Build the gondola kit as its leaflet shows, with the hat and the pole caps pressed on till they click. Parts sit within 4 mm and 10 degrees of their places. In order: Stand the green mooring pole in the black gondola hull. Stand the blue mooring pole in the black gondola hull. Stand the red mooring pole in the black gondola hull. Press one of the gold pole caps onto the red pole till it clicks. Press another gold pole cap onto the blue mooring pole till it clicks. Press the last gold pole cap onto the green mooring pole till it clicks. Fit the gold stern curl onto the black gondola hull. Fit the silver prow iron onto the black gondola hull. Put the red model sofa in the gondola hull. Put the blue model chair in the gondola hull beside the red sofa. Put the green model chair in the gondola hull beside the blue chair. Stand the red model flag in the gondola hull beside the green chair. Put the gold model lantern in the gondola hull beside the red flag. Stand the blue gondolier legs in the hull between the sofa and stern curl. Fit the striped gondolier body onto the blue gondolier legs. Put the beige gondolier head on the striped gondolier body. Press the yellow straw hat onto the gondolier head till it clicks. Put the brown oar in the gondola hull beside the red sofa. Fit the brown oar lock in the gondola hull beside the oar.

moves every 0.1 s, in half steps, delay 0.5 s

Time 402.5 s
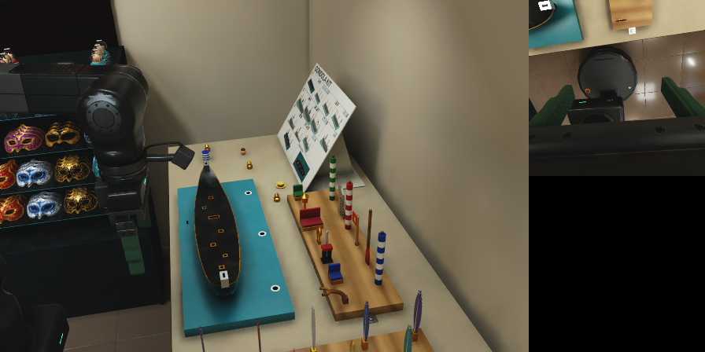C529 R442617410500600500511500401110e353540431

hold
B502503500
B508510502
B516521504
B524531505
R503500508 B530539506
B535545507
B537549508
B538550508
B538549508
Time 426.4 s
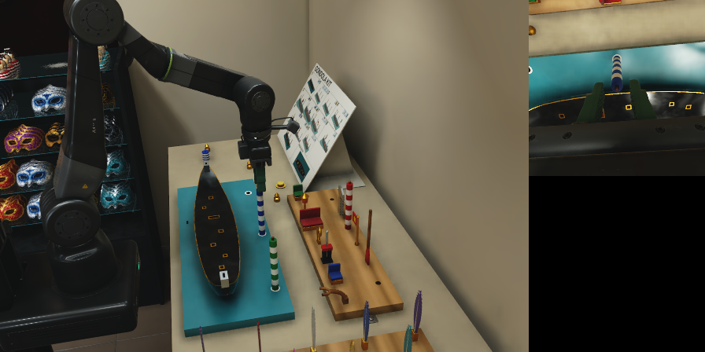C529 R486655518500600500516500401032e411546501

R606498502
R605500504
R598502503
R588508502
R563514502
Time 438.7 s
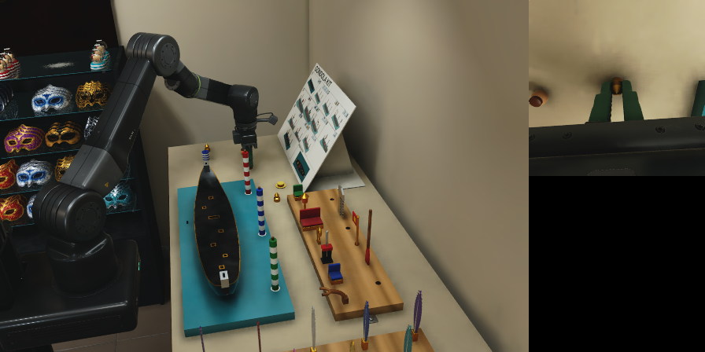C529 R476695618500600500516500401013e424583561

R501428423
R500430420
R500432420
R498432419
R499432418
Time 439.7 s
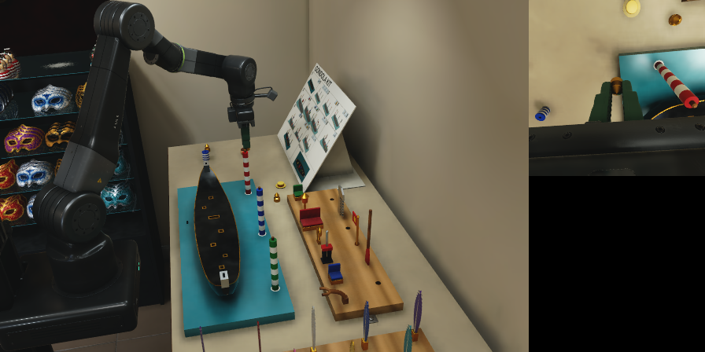C529 R476662589501600501516500401013e416559537

R499516486
R499516497
hold
R499500497
hold
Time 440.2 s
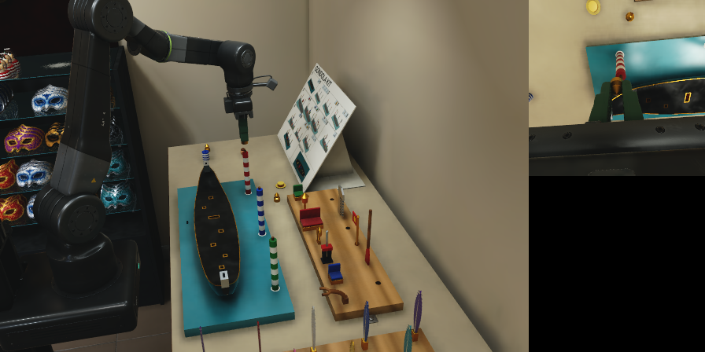C529 R476649570501600501516500401013e409550520

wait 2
R498500499
R496504498
R496508498
R498510499
R498508499
R499508497
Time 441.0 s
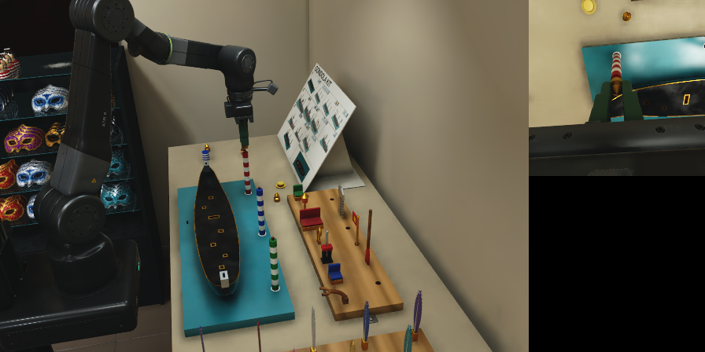C529 R476652570500600500516500401013e410550520

R499508497
R499508497
R498508499
R496510498
R497512496
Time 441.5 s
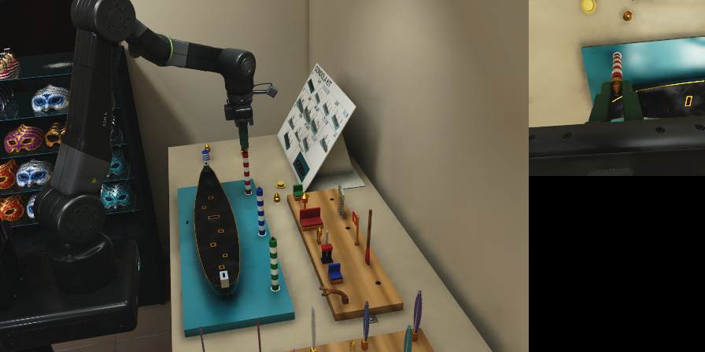C529 R475654570500600500516500401013e410550521

R499510497
hold
hold
R499504497
R499500497499500502520
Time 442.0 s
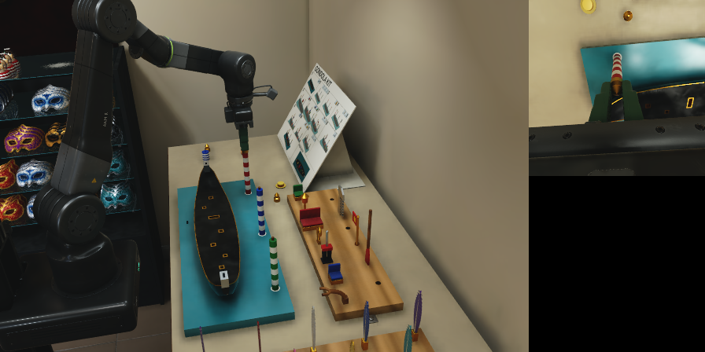C529 R475655570501600500516500401013e411551522

R498498499
hold
hold
R499494497
R499476497
R496458503
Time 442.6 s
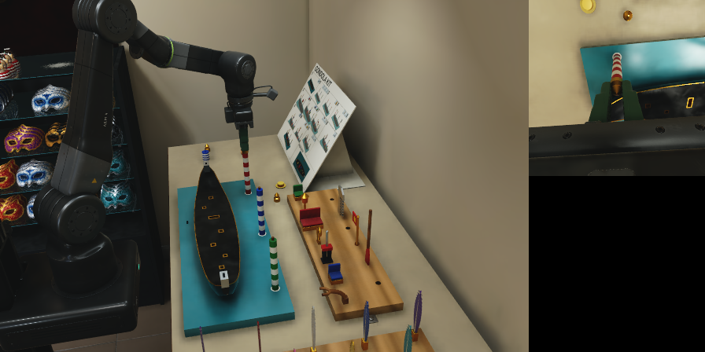C529 R475655570500600500516500401013e411551522

R484460525
R471474555500500500504
R460498578
R456520590
R453532595
